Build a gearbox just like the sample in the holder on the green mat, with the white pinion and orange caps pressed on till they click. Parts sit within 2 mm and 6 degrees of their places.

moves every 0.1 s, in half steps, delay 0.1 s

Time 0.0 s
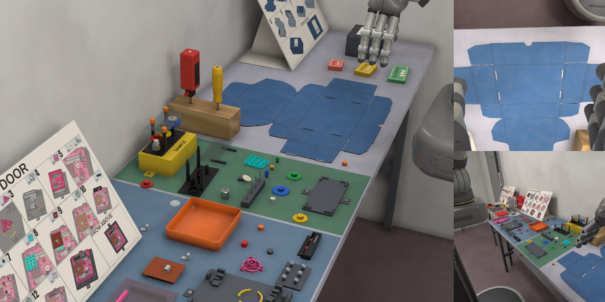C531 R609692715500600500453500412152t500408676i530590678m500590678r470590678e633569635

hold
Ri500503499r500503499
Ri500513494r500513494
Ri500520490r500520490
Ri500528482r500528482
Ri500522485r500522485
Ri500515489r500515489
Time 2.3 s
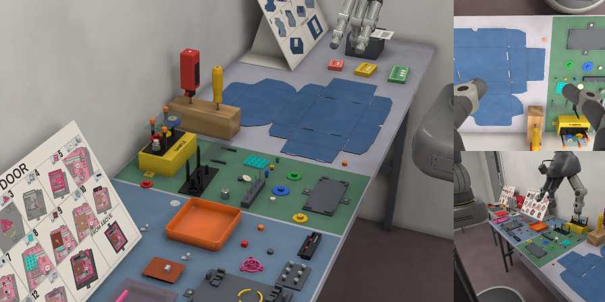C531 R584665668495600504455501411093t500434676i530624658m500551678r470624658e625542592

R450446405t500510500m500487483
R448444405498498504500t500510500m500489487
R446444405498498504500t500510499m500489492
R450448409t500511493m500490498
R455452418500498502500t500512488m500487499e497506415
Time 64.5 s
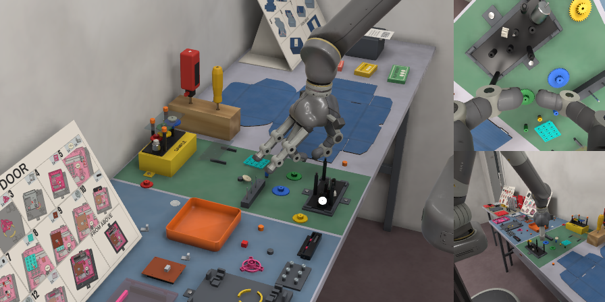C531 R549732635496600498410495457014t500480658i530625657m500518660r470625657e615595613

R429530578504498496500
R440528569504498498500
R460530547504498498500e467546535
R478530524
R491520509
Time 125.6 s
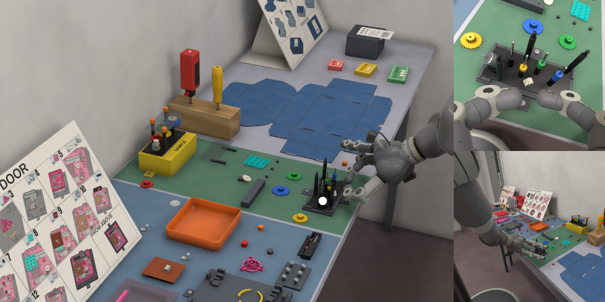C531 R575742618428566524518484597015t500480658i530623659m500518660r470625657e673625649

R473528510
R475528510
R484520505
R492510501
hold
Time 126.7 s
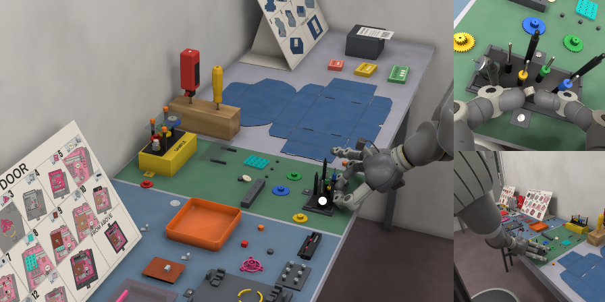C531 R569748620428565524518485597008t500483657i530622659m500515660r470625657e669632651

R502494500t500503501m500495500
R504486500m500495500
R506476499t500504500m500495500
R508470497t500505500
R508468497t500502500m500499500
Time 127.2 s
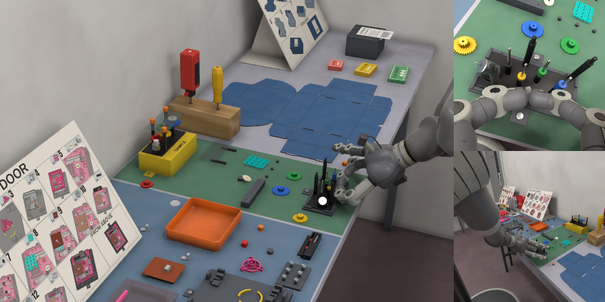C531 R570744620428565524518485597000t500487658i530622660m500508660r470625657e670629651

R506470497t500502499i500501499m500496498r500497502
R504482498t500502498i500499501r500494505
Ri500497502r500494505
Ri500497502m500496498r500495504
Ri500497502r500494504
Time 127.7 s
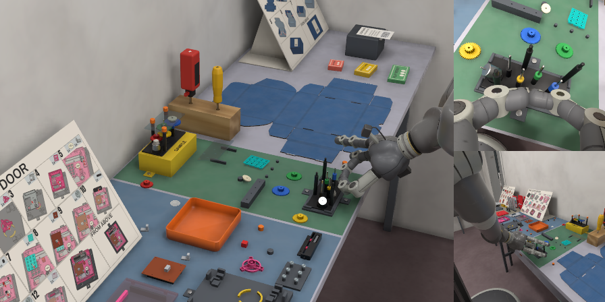C531 R572739619428565524518485597000t500488658i530619662m500508661r470619661e672623650

Ri500497502r500495504
Rt500499499i500500501m500500498r500499501
Rt500494500i500505496m500507500r500506496
Rt500491501i500508494m500511500r500509493
Rt500492500i500507494r500508493
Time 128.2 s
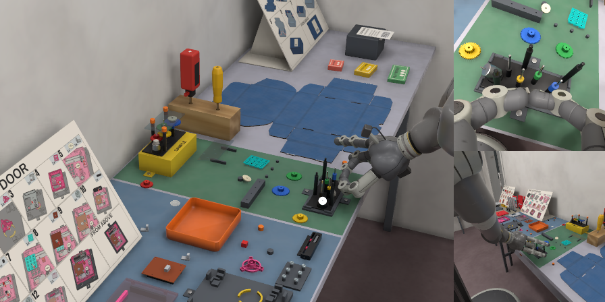C531 R572739619428565524518485597001t500486658i530619662m500511660r470618662e672624650

Rr500505496
hold
hold
hold
hold
R496516500496502498500
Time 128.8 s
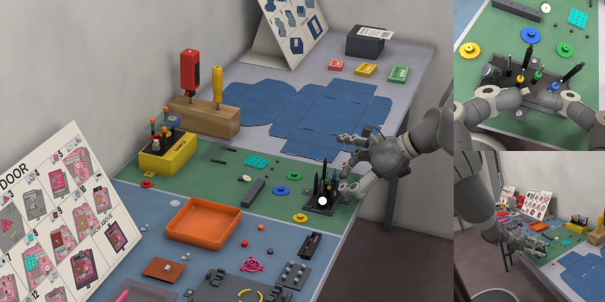C531 R572739619428565524518485597016t500479658i530625657m500519660r470625657e672624650

R494530501494502495500
R492534503496500496500
R490530501496500496500
R492522501
R492514501
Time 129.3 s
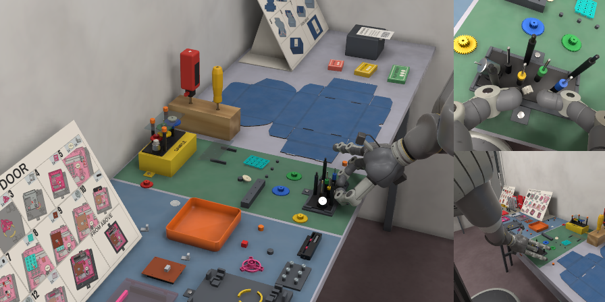C531 R570746620430568522519487597016t500479658i530625657m500519660r470625657e668628651

hold
hold
hold
Rt500505501m500496500
Rm500495500
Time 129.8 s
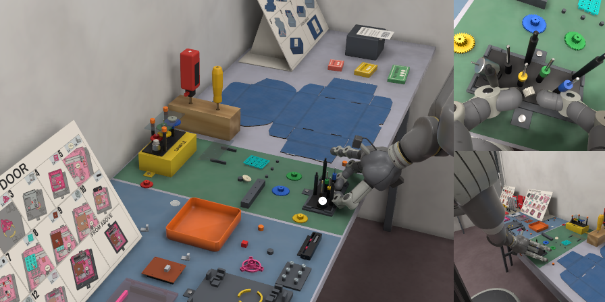C531 R569748620430568522519488597015t500480658i530625657m500518660r470625657e666629652

Rt500505500m500495500
Rt500504500m500495500
Rt500504500m500495500
Rm500495500
Rt500504500m500495500
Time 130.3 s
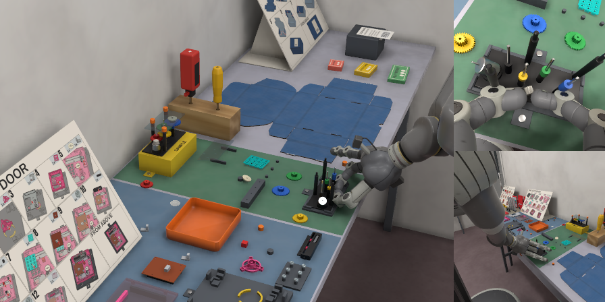C531 R569748620430568522519488597002t500485658i530625657m500511660r470625657e666629652

Rt500504500
Rt500505500
Rt500501498i500498501m500497498r500499501
Rt500502498i500494505m500495498r500496503
Ri500493506r500495505
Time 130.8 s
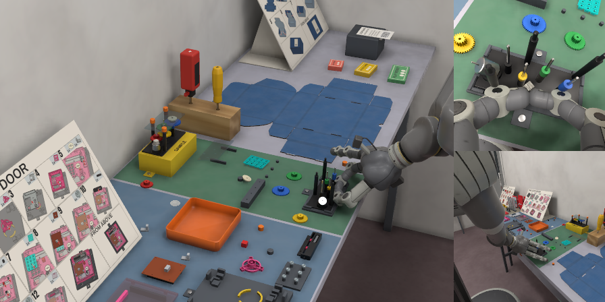C531 R569748620430568522519488597000t500488658i530622658m500508660r470623658e666629652

Ri500494505m500495498r500495505
Ri500492506r500492506
Rt500503498i500492506m500495497
R500498500r500496503
R506486499t500500499i500499500m500499498r500503498
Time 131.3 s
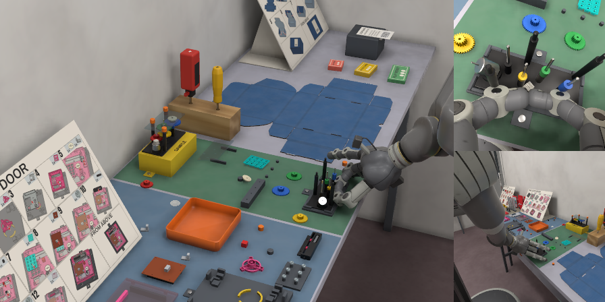C531 R569748620430568522519488597000t500488658i530613666m500507660r470610669e666629652

R510472497t500495500i500508494m500506500r500513490
R512462497t500492500i500513490m500511500r500510492
R510460495t500492500r500506495
R506476497i500507494r500506495
R502492500
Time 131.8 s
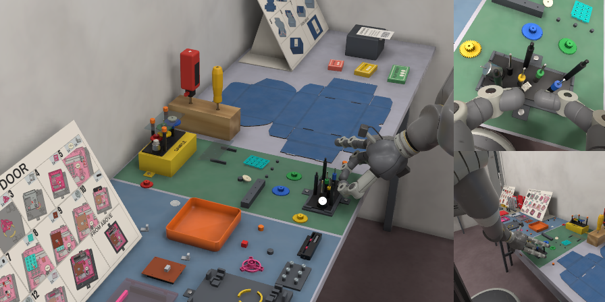C531 R572740619431568522519488597012t500481658i530623659m500517660r470620661e669622651

Ri500501499
hold
R500498500500498500500
R506486499497492494500
R514474497493482485500
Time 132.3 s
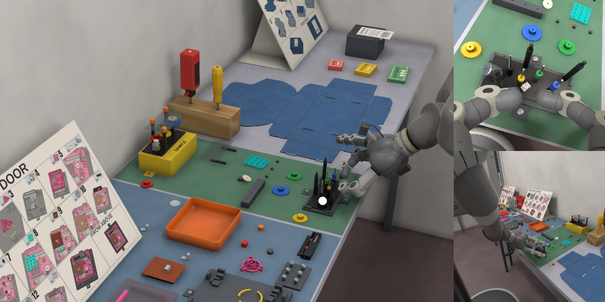C531 R572738619431570520516488598015t500479658i530625657m500518660r470624657e668617651

R522474496492470475500e448378495
R529480493491462469500e427368488
R535484491491456465500
R537484491494450457500
R537482491496448455500
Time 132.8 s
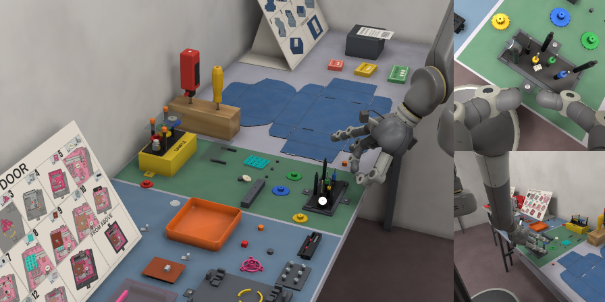C531 R580734617449586496483495598015t500479658i530625657m500518660r470624657e653590649

R531484491500454460500
R529486493503458462500
R527488492505460464500
R525488492507466468500
R523490492508470473500
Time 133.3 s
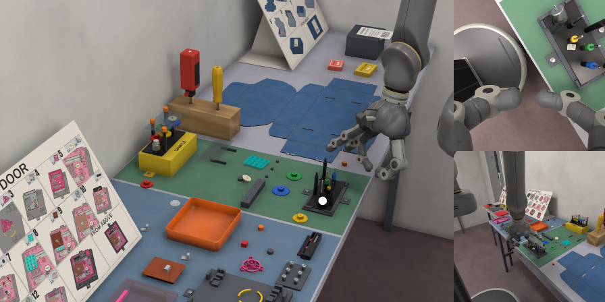C531 R590730614488598484443506582015t500479658i530625657m500518660r470624657e613564633

R521492492508470475500
R521492492508470475500
R519498492510472477500
R519508492512474479500
R519516492512474481500
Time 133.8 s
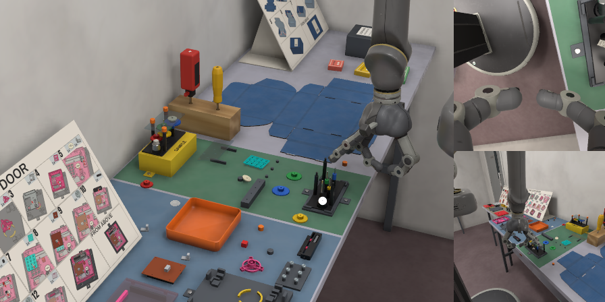C531 R595728612509599491427513567015t500479658i530625657m500518660r470624657e592561619

R517518491512474481500
R514526495509482485500
R508538499507490491500
R504532500
R502514502
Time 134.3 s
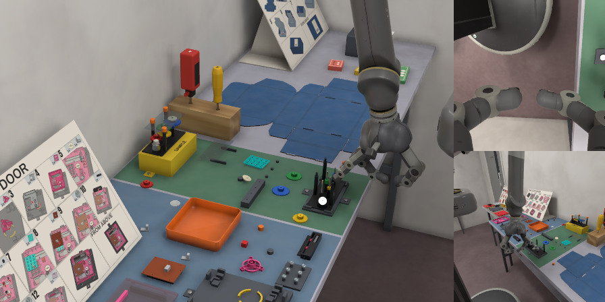C531 R599736611522598501419518556015t500479658i530625657m500518660r470624657e569570604

R500502500
hold
hold
R496508498
R490518495
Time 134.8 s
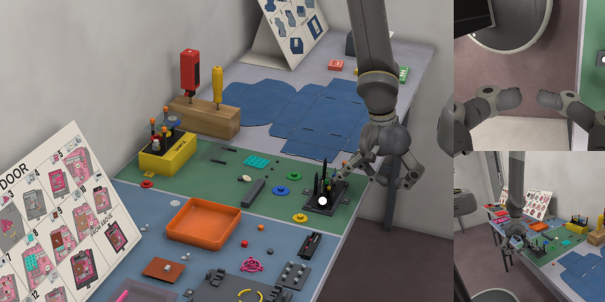C531 R599737611522598501419518556015t500479658i530625657m500518660r470624657e566572603

R490520495
R494516497
R498512500
R500508500
R502504502
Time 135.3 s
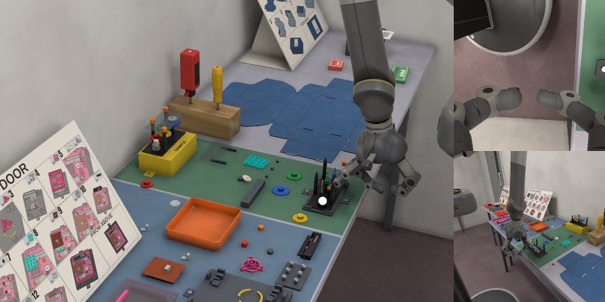C531 R597741610522597501419518556015t500479658i530625657m500518660r470624657e563577603

R506502503
R508502503
R508502505
R506502505
R506502505
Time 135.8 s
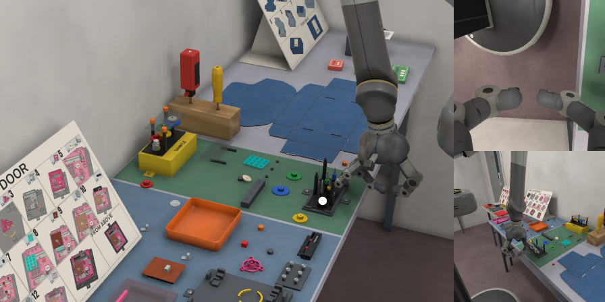C531 R599742611522598501419517556015t500479658i530625657m500518660r470624657e563578604

R506500505
R508498505
R508494503
R506490503
R502484502
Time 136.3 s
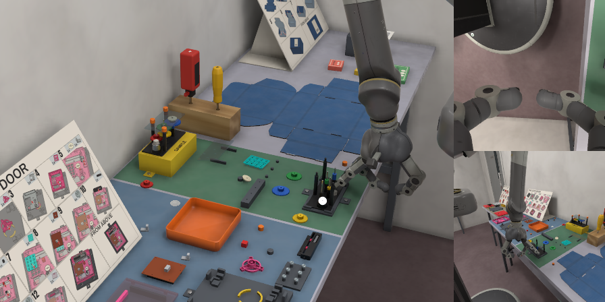C531 R601741612522598501419518556015t500479658i530625657m500518660r470624657e564577606

R498478500
R498484498
R500494498
hold
hold
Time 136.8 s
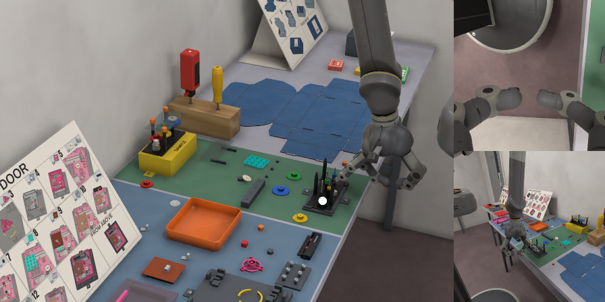C531 R601738612522598501419517556015t500479658i530625657m500518660r470624657e566573605

R492508495
R485516491
R485516491
R493514493
R498512498
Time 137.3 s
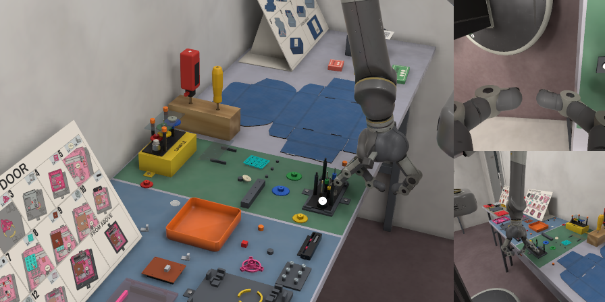C531 R598741610522597501419518556015t500479658i530625657m500518660r470624657e563577604

R500508502
R502504504
R505502507
R507502507
R507502507
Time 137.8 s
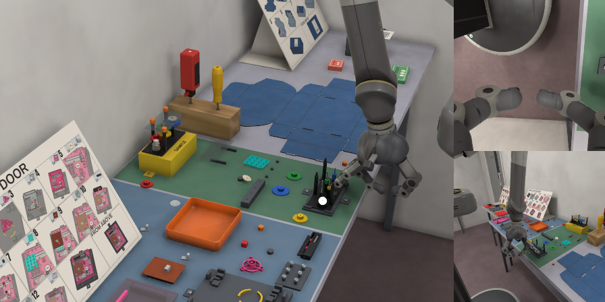C531 R598742611522598502419517556015t500479658i530625656m500518660r470624657e563578604

R509500509
R507500509
R504500504i500498502
hold
hold
